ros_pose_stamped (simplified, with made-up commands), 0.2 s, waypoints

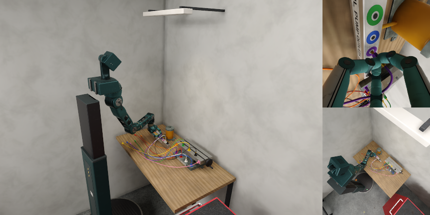R 577 43 918, 54 -41 -74, 58 -45 68, 0, tips 0 1 144, 10 6 150, -9 5 150. Base. Camera -559 -1320 1940, 59 71 -37, 77 -64 2
pose: {position: {x: 0.5769, y: 0.0428, z: 0.9184}, orientation: {x: 0.837, y: 0.410, z: 0.161, w: 0.326}}
gripper: {position: 0.0000}
thumb: {thumb_x: 0.0000, thumb_y: 0.0011, thumb_z: 0.1441}
index: {index_x: 0.0096, index_y: 0.0056, index_z: 0.1501}
middle: {middle_x: -0.0092, middle_y: 0.0053, middle_z: 0.1504}
base: {forward: 0.0000, left: 0.0000, turn_left: 0.000}

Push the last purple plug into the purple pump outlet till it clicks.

pose: {position: {x: 0.5768, y: 0.0432, z: 0.9087}, orientation: {x: 0.837, y: 0.411, z: 0.160, w: 0.325}}
gripper: {position: 0.0433}
thumb: {thumb_x: 0.0000, thumb_y: 0.0205, thumb_z: 0.1267}
index: {index_x: -0.0297, index_y: -0.0165, index_z: 0.1080}
middle: {middle_x: 0.0309, middle_y: -0.0177, middle_z: 0.1074}
